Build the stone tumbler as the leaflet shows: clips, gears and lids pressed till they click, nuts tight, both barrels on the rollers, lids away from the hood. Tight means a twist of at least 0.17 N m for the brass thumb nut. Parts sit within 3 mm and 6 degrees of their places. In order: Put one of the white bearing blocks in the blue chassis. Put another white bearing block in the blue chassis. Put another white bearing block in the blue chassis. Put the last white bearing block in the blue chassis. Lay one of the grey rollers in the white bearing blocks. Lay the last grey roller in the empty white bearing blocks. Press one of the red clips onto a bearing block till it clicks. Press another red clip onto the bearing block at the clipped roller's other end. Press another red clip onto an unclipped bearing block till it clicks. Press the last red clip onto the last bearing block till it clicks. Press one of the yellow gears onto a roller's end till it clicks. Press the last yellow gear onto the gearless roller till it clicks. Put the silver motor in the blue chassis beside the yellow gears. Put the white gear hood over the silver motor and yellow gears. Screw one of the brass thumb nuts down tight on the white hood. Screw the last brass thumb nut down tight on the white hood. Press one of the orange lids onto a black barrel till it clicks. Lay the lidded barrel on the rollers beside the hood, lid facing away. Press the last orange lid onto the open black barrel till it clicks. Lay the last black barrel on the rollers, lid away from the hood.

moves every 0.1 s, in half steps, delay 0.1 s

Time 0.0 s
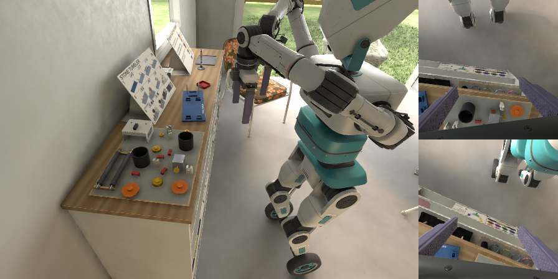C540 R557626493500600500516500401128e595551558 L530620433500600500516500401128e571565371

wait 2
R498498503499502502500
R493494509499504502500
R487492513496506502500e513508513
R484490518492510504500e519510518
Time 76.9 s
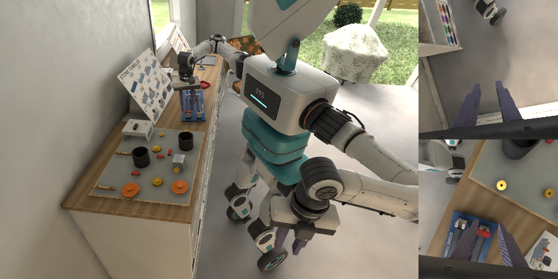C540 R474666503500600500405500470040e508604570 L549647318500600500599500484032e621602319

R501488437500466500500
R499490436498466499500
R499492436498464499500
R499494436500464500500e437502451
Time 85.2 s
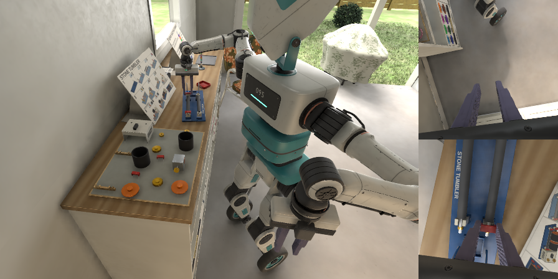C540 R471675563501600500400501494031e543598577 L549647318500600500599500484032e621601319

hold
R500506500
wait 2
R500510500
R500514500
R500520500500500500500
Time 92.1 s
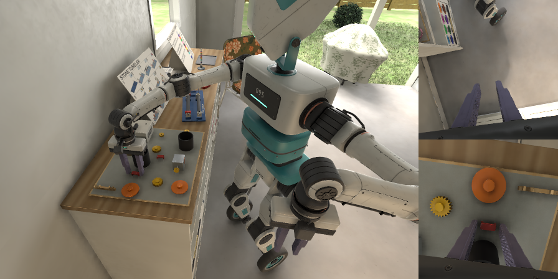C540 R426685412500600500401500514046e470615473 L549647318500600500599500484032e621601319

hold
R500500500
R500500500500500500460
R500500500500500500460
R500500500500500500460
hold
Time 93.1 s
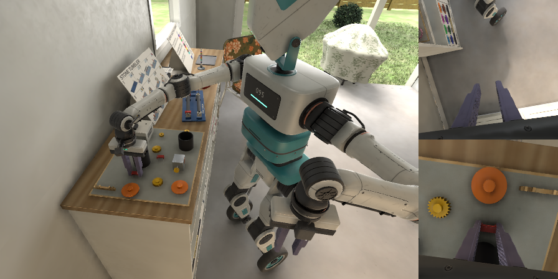C540 R426685412500600500401500514031e470616473 L549647318500600500599500484032e621601319

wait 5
R500482500
R500460500
R502440504
R505428509
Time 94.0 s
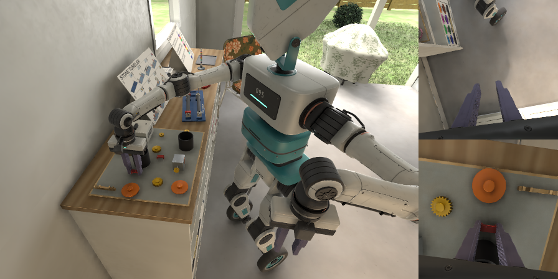C540 R426680412500600500401500514031e469612474 L549647318500600500599500484032e621601319

R514422521
R526422535
R538434552
R548452565
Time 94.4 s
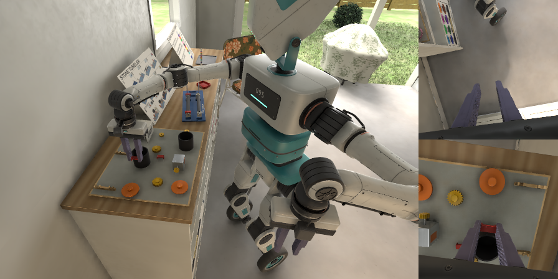C540 R430663418499600500401499513031e465606486 L549647318500600500599500484032e621601319

R554474575
R557496580
R554524577
R547544567
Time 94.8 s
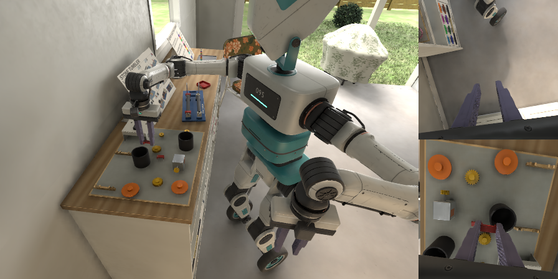C540 R442659434498600500401498513031e464608507 L549647318500600500599500484032e621601319

R536552548
R524548531
R513530515
hold
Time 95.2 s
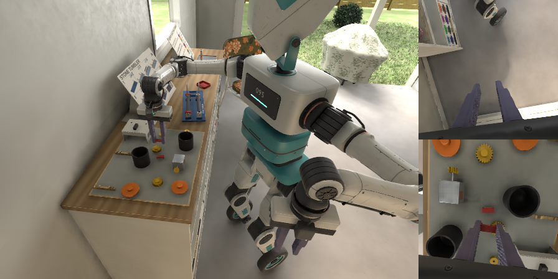C540 R448669444500600500401500514031e466613516 L549647318500600500599500484032e621601319

hold
hold
B500500496
B500500484
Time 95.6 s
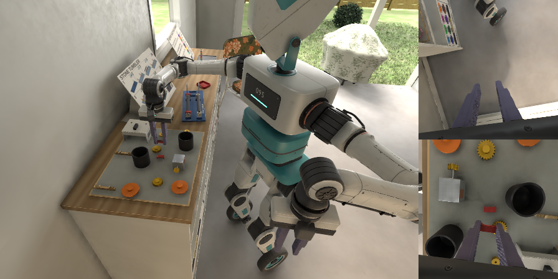C540 R449669444500600500401500514031e466613516 L549647318500600500599500483032e621601319

R499500502 B500500468
R499502504498502499500 L497500500 B500500453
L496500502 B500500442
R500500503 B500500436
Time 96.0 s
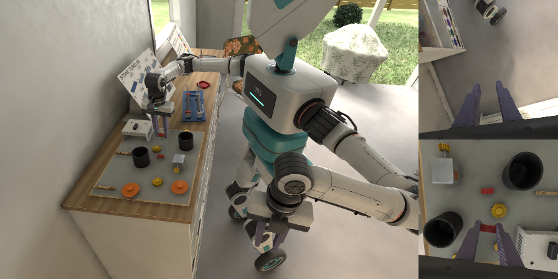C540 R449669462500600500404500528031e476613531 L531647323500600500596500471032e602601314

B500500434
B500500436
B500500442
B500500453
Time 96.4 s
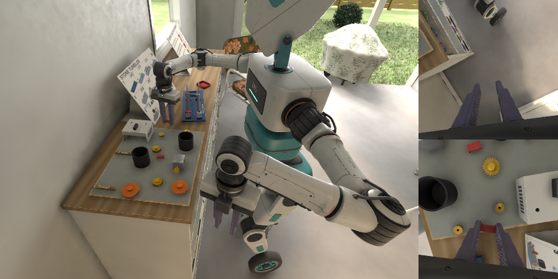C540 R453669487500600500411500546031e494613550 L507647335500600500588500453032e575601312

B500500468
R500500497 L501500498 B500500485
R498500496 L502500497
hold
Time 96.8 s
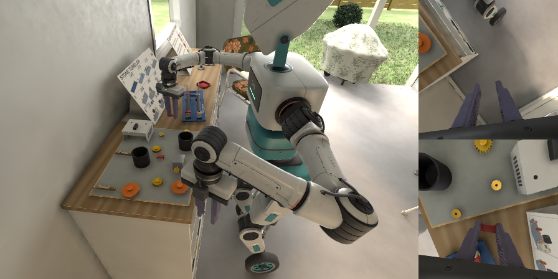C540 R456669494500600500414501551031e499613554 L500647339500600500585500447032e567601313

hold
hold
R517500511500492500500
R536498523500484500500
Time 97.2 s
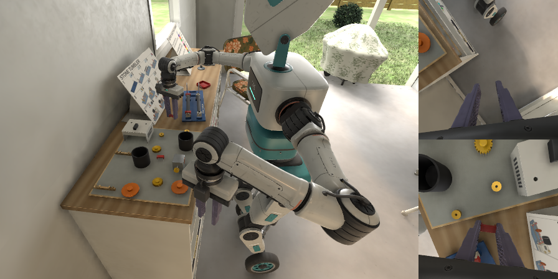C540 R457669495500600500413500549031e500613555 L501647339500600500585500448032e568601313

R551498532500478500500
R561498539500472500500
R567500542501470498500
R568500543500470497500
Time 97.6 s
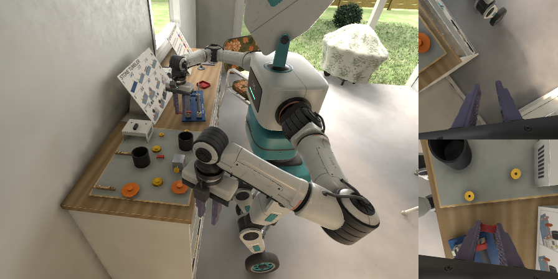C540 R469669503499600500405499531031e509613566 L501647339500600500585500447032e567601313

R568500543500470497500
R567500542501470498500
R561504539501470498500
R551510532501470498500
